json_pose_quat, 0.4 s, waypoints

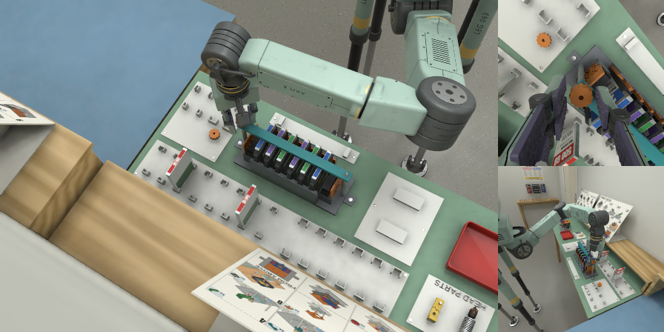R 578 -266 142, 0 0 -100, -59 81 0, 32. Base. Camera 1029 35 1146, -33 -22 -92, -39 92 -9
{"arm": {"position": [0.578, -0.266, 0.142], "rotation": [0.001, -0.308, 0.951, 0.000], "gripper": 0.032}, "base": [0.000, 0.000, 0.000]}

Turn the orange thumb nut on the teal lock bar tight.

{"arm": {"rotation": [0.001, -0.608, 0.794, 0.001], "gripper": 0.000}}
